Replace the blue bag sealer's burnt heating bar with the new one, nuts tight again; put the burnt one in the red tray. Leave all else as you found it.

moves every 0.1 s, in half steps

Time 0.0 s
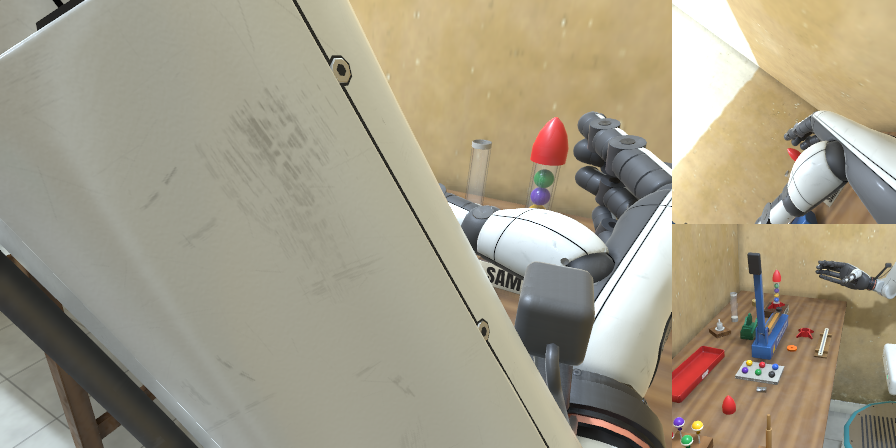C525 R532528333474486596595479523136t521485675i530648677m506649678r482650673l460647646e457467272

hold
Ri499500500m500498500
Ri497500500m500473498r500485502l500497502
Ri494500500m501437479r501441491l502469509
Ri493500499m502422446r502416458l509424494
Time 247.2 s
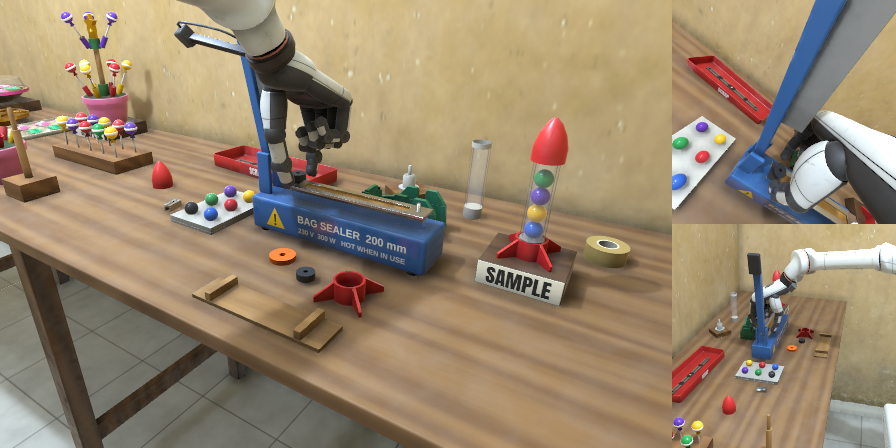C525 R486560426500600500555500583023t521536677i521598679m509562606r486557594l470555584e388484337

Rt500505500i500493499
Rt500504500i501493499
Rt500504500i501494500
Rt500499500
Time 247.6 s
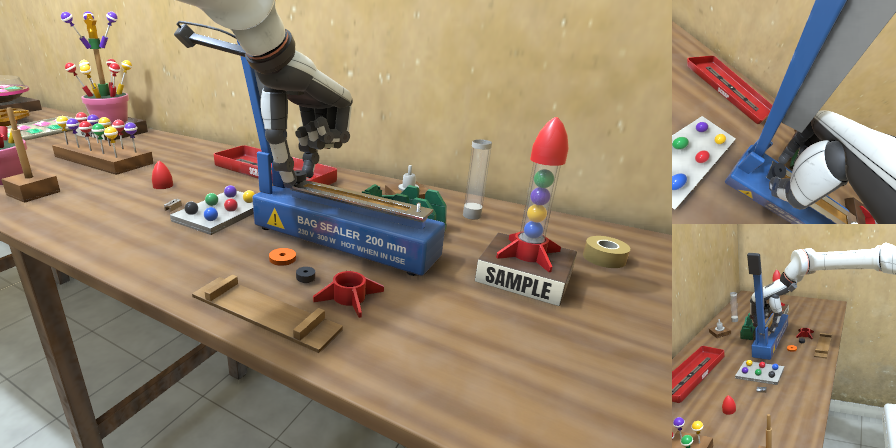C525 R486560426500600500555500583013t521541677i522588678m509562606r486557594l470555584e388484337

Ri500496500
Ri500494500
hold
Rt500504499i500497499m500500499
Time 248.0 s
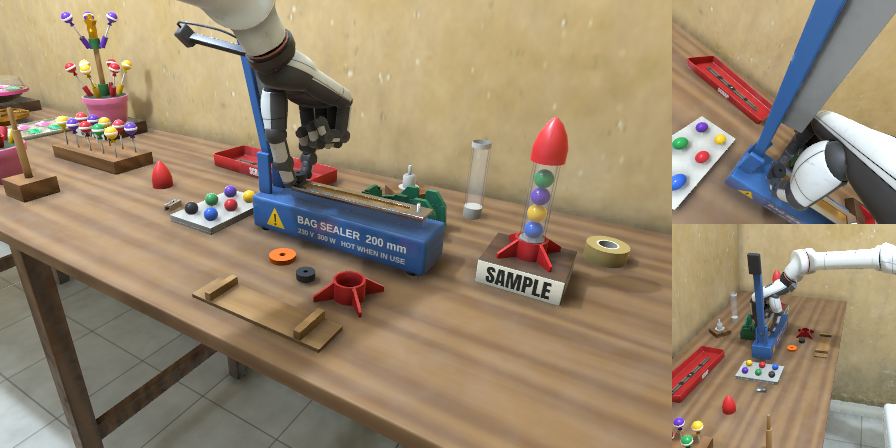C525 R486560426500600500555500583013t521539677i522585679m509562606r486557594l470555584e388484337

Rt501510498i502492497m500500496r500500497l500501497
Rt501516497i502487495m500499495r500500496l501500496
Rt501515496i502486495m500500495r500500496l501501496
Rt501515496i502485495m500500495r500500496l501501496
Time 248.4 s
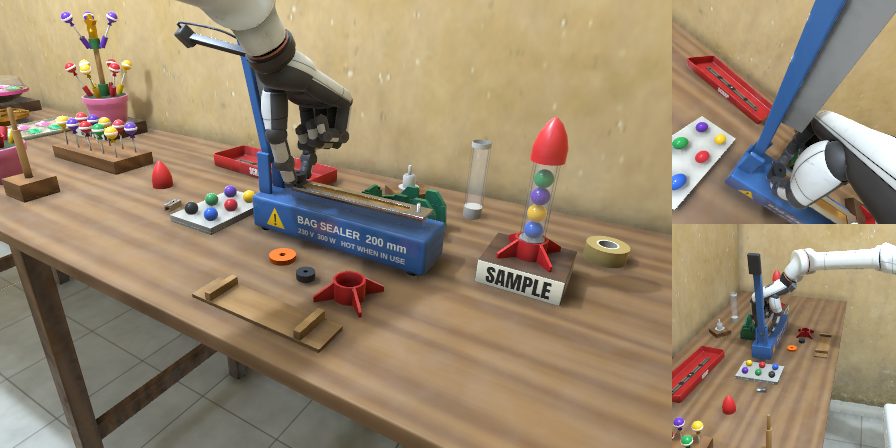C525 R486560426500600500555500583009t521542676i522584678m509562601r486557590l470556581e388484337

Rm500500495r500500496
Rm500500496r500500496l500501497
Rm500500496r500501496l500501497
Rm500500496r500501496l500501497
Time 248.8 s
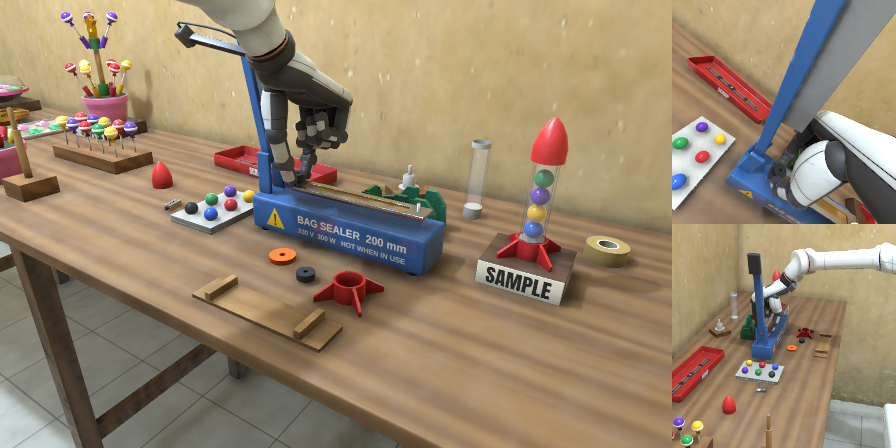C525 R486560426500600500555500583010t521542676i522584678m509562596r486557585l470557577e388484337

hold
Rm500500496r499501497l500501497
hold
Rm500501497r499502498l500501498
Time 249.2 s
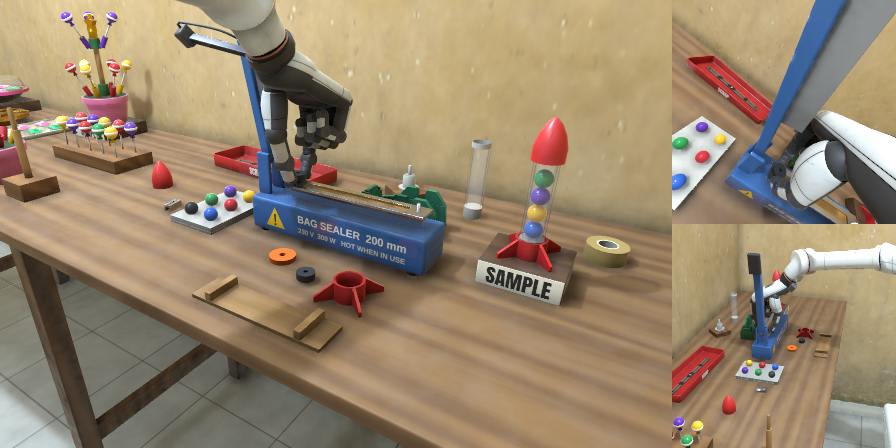C525 R486560426500600500555500583010t521542676i522584678m510562591r486558581l469559573e388484337

hold
hold
Rm500501499r500502498
hold
R497498497
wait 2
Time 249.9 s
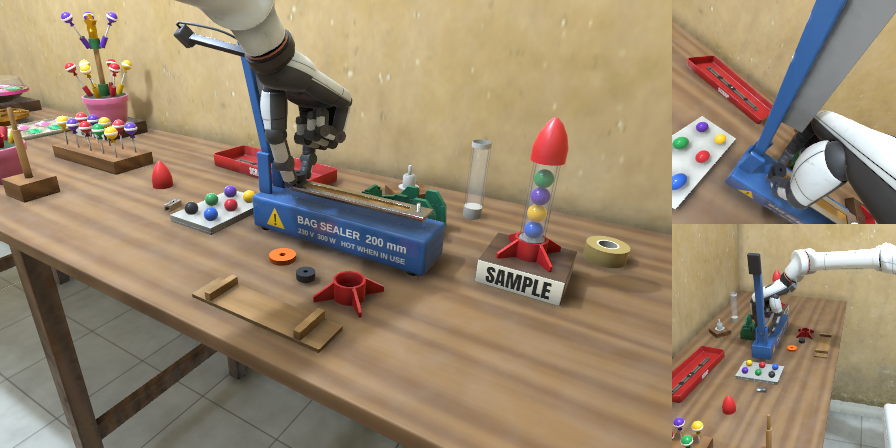C525 R486560426500600500555500583010t521542676i522584678m510564589r486561579l469559572e388484337

Ri502486496m500500501r500500501l500500501
Rt500501499i500499499m500500502r500499502l500499502
Rt500495500i501505500m500499504r500499503l501499503
Rt495496500i504504500m500499504r500499503l501499503
Rt489499500i511500500m500500504r500500503
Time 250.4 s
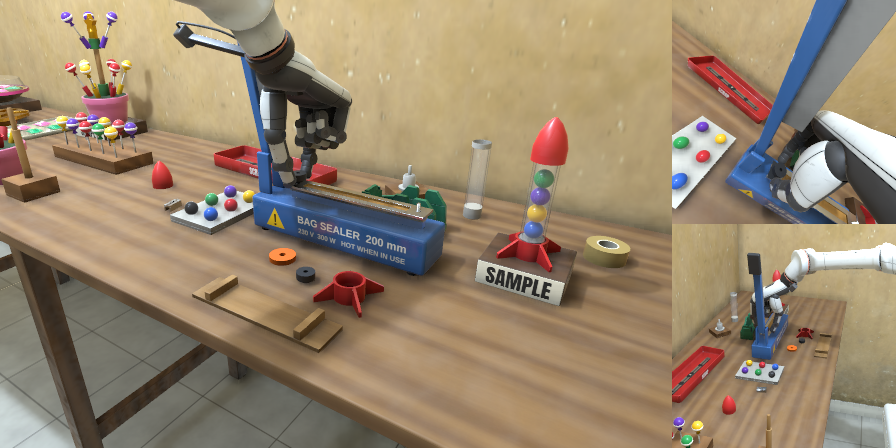C525 R486560426500600500555500583016t519539676i525588678m510563594r486560583l469558575e388484337

Rt483506500i515494500l500500502
Rt485509500i514491500m500500502r500500502
Rt493510500i506491499m500500502l501500502
Rt504512500i498488498r500499502
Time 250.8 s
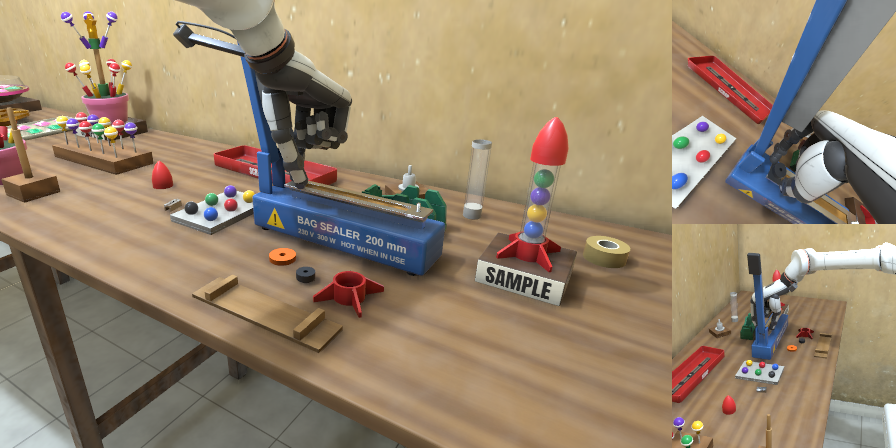C525 R486560426500600500555500583002t503548676i540579678m510564596r486560585l469558578e388484337

Rt511514499i493485496m500500502
Rt514509499i493487496l500500501
Ri493489496r500500501
Rt513508498i493489495
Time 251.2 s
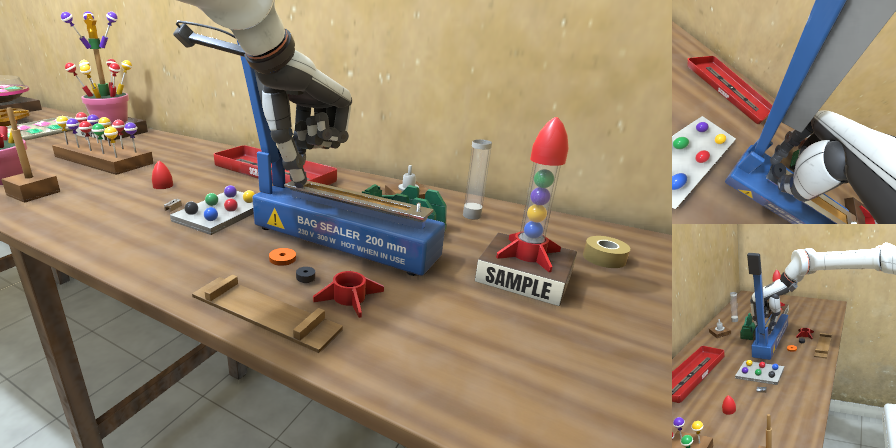C525 R486560426500600500555500583001t508549677i537579679m510564598r486559587l469558579e388484337

Rt513510498i493489495
Rt513511497i493488494m500500501
Rt514512496i493487494l501500501
Rt514513495i494486494
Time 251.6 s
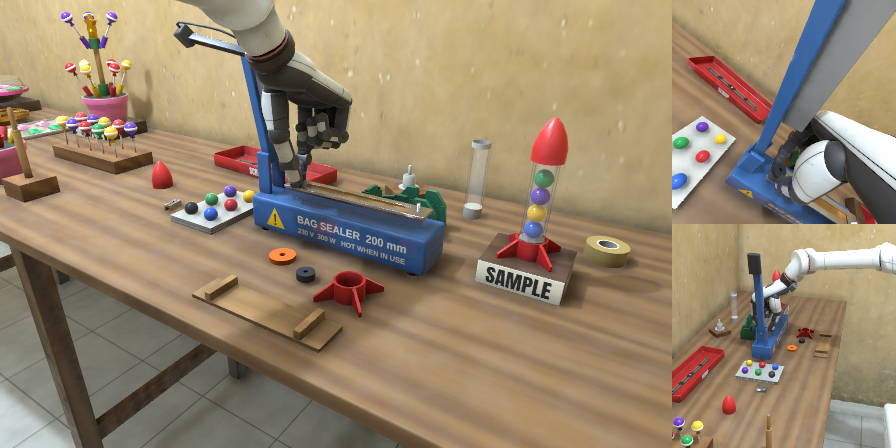C525 R486560426500600500555500583007t514545677i529583679m510564599r486559587l469558579e388484337

Rt513514495i495485494
Rt511516495i496484494
Rt504499499i496500499
R498496499t501497500i498502500
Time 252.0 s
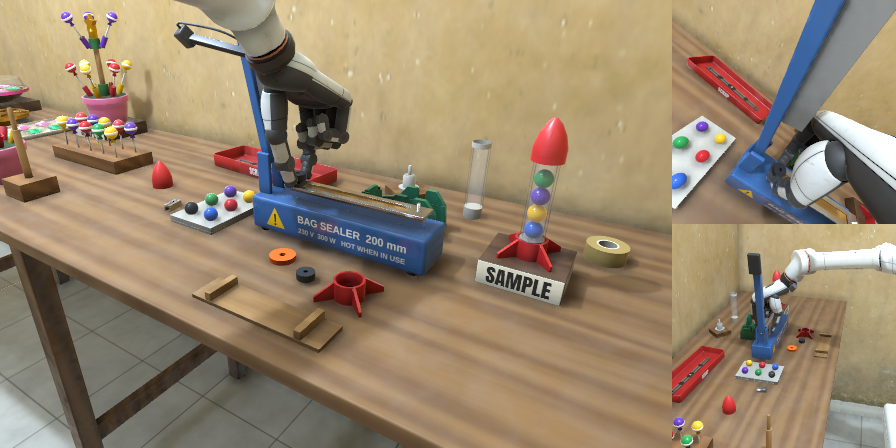C525 R486560426500600500555500583011t521542676i522586679m510564599r486559587l470558580e388484337

Rt500495500i500504500
Rt498497500i503503500r500500501
Rt492499500i509501500
Rt485504500i514496500
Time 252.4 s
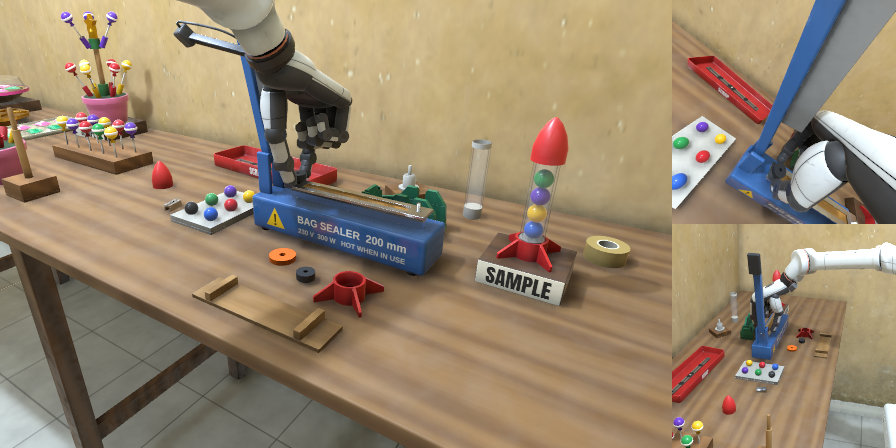C525 R486560426500600500555500583016t516538676i528588679m510564599r486559588l470558580e388484337

Rt483509500i515492500
Rt489510500i509491499
Rt500511499i501489498
Rt509513498i494486496
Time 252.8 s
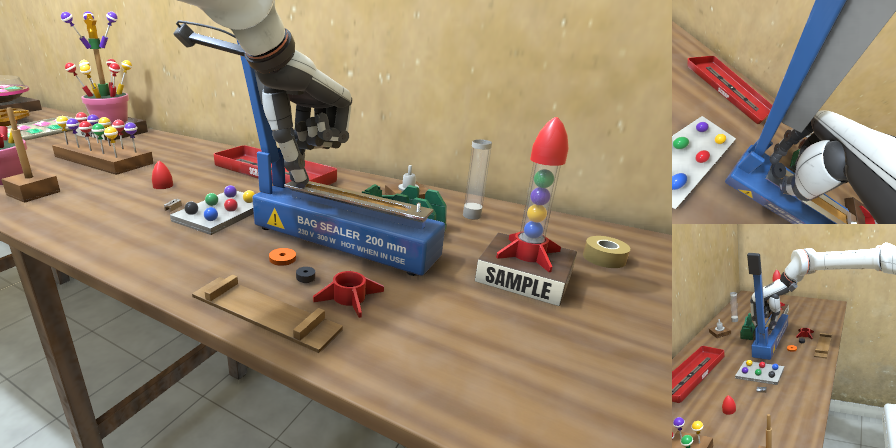C525 R486560426500600500555500583000t504550676i539578678m510564599r486559588l470558580e388484337

Rt512514498i492485495
Rt513508499i494489496
Rt513508499i494489496
Rt514509498i494489495
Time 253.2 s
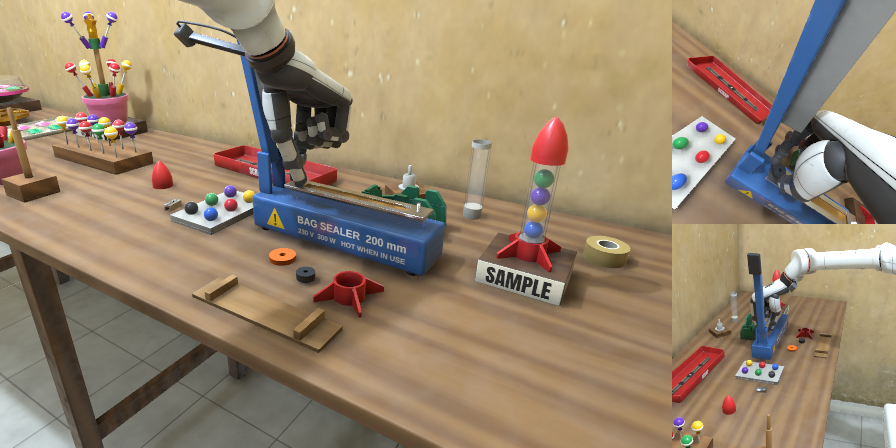C525 R486560426500600500555500583001t508548676i536579679m510564599r486559588l470558580e388484337

Rt514510498i493489495
Rt514511496i493488494
Rt514512496i493487494
Rt514514495i494486494
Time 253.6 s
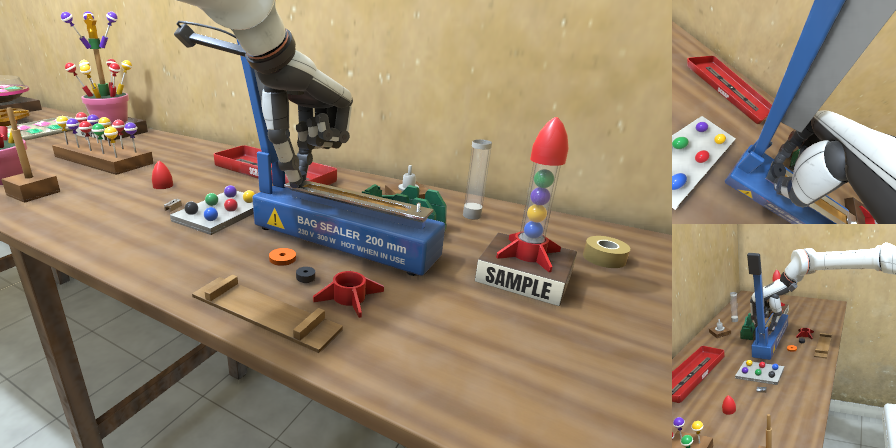C525 R486560426500600500555500583008t515544676i529583679m510564599r486559588l470558580e388484337

Ri495485494
Rt511516495
Rt503499500i497501500
Rt501496500i500504500
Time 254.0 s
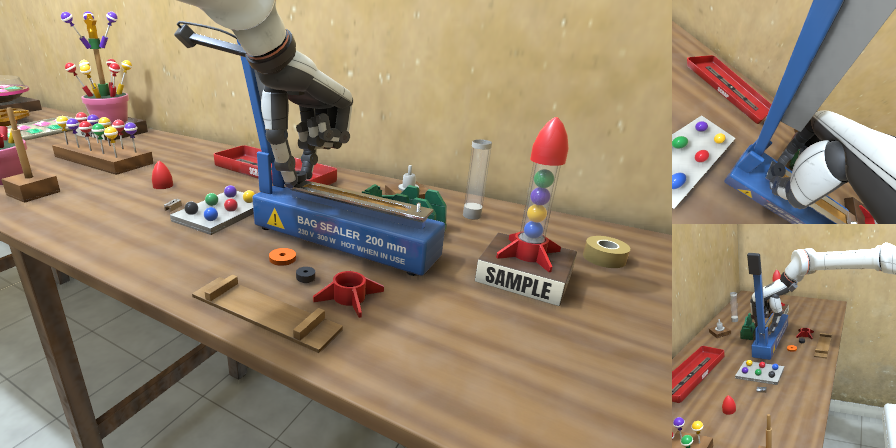C525 R486560426500600500555500583012t521541677i522586678m510564599r486559588l470558580e388484337

Rt499496500i501504500
Rt494498500i506502500
Rt488502500i512498500
Rt483507500i515493500
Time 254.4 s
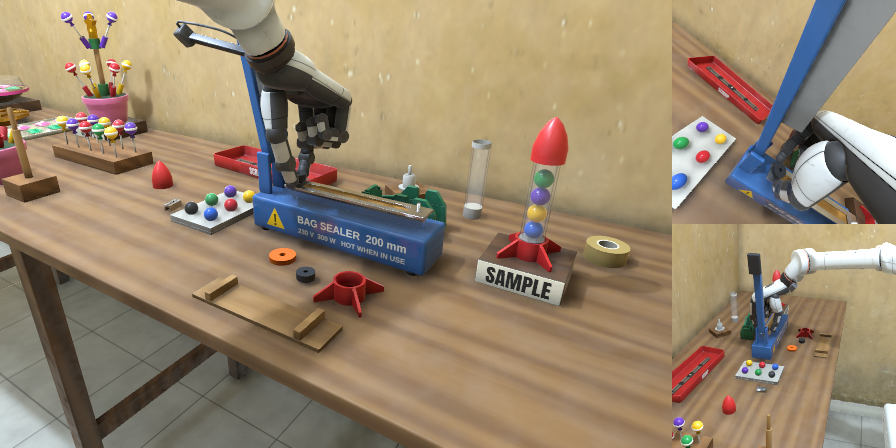C525 R486560426500600500555500583014t512540677i532587679m510564599r486559588l470558580e388484337

Rt486509499i513492499
Rt495510499i504491499
Rt506512499i497488497
Rt512514499i492484496
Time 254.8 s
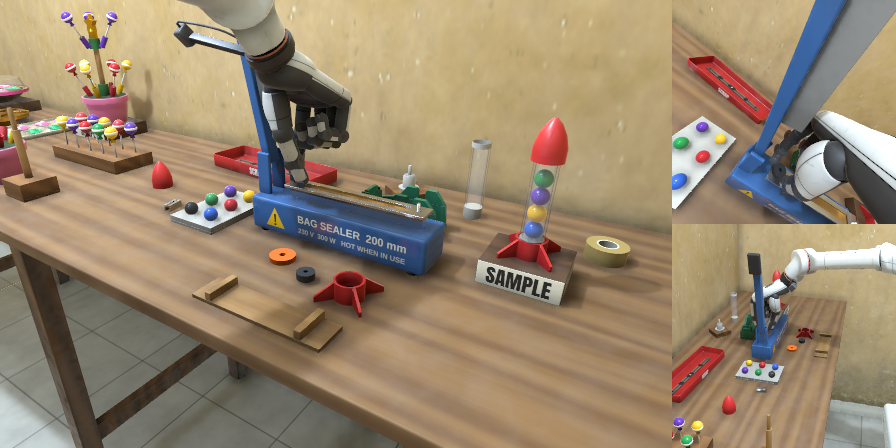C525 R486560426500600500555500583000t505550676i539577678m510564599r486559588l470558580e388484337

Rt513509500i493488497
Rt513508499i494489496
Ri494489495
Rt514510497i494489494
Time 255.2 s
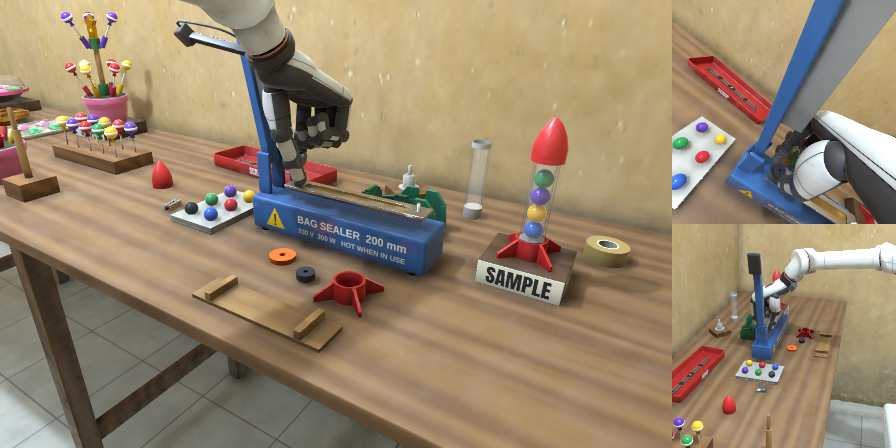C525 R486560426500600500555500583002t508548677i536579679m510564599r486559588l470558580e388484337

Rt514510496i492488494
Rt515511496i492488494
Rt515513496
Ri495485494
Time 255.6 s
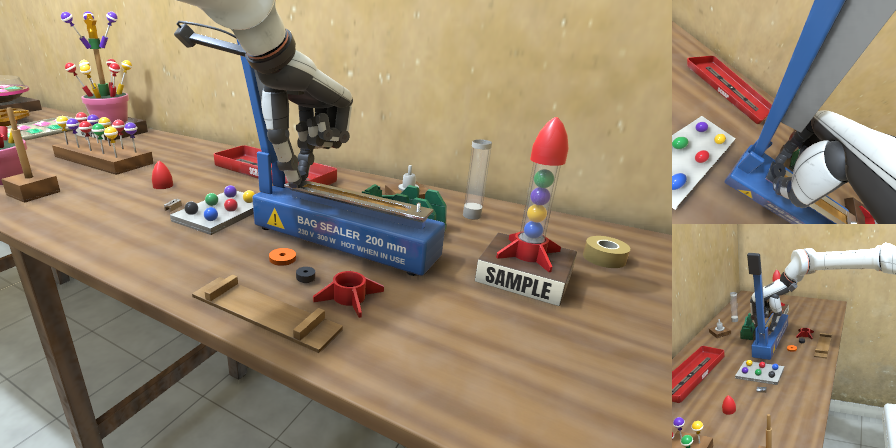C525 R486560426500600500555500583009t516543677i527584679m510564599r486559588l470558580e388484337

Rt511516495
Rt504499500i496500500
Rt502497499i499503500
Rt500495500i500504500
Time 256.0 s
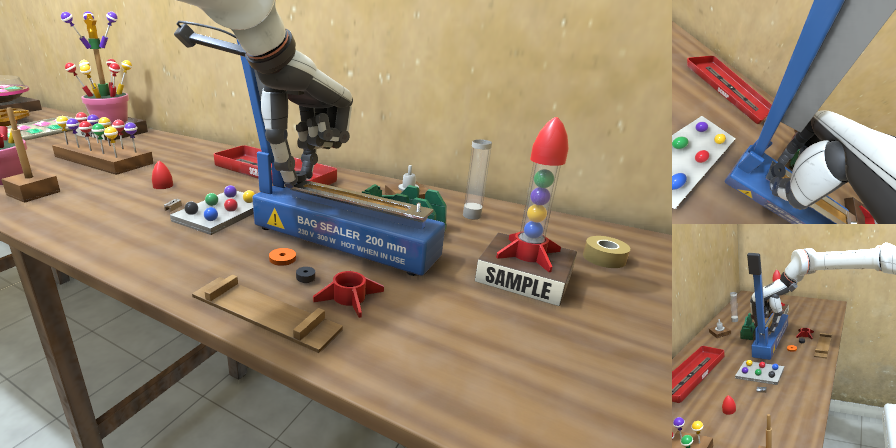C525 R486560426500600500555500583013t521541676i522587679m510564599r486559588l470558580e388484337

Rt497497499i503503499
Rt490500500i510500500
Rt485505500i515495500
Rt484509500i515491500
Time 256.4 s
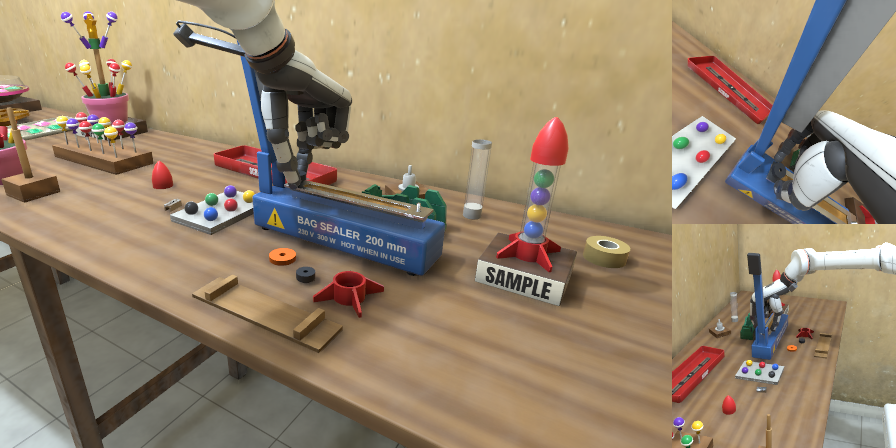C525 R486560426500600500555500583012t509541676i535586679m510564599r486559588l470558580e388484337

Rt491510500i508491499
Rt501512499i499489498
Rt510514498i493486496
Rt512514498i492485495
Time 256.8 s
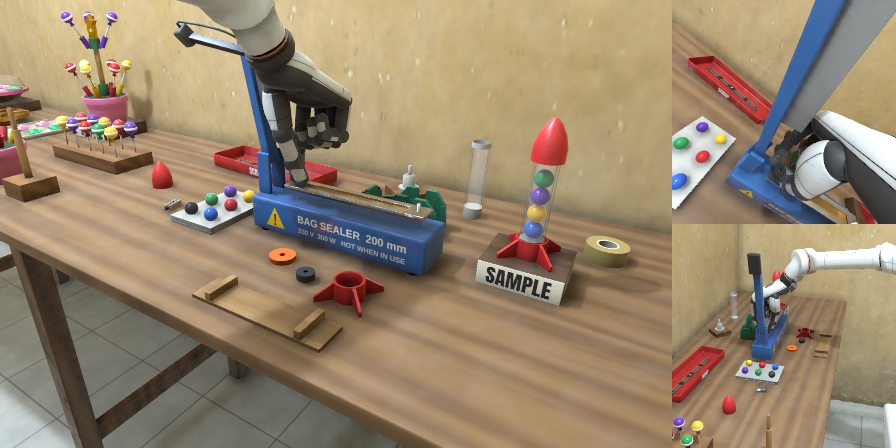C525 R486560426500600500555500583000t505551676i538577678m510564599r486559588l470558580e388484337

Rt514508499i494489496
Ri494489496
Rt514508498i493489495
Rt515510497
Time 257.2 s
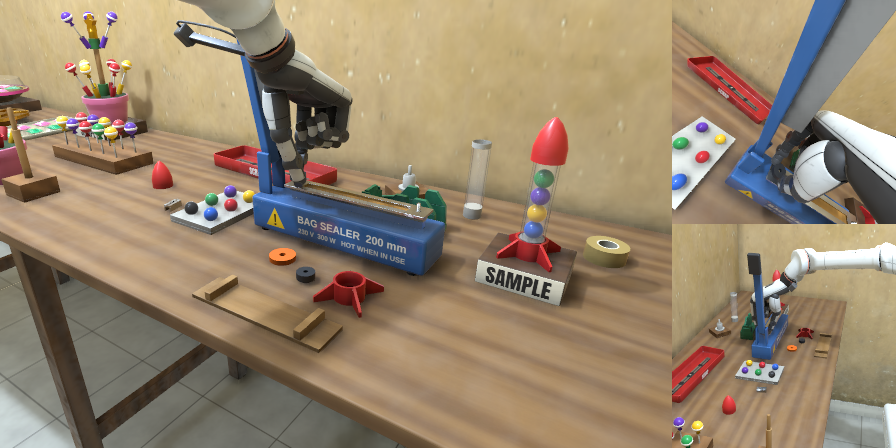C525 R486560426500600500555500583003t508547676i534580679m510564599r486559588l470558580e388484337

Rt515511496i493488494
Rt515513496i493487494
Rt514514496
Rt512516495i496484494
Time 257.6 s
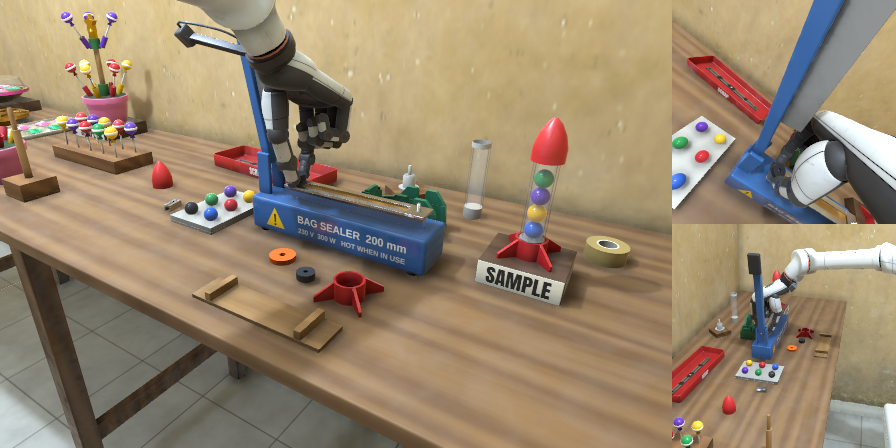C525 R486560426500600500555500583009t518543677i526584679m510564599r486559588l470558580e388484337

Ri498484495
Rt502498500i497502500
Rt500495500i500504500
Rt498495500i502504500
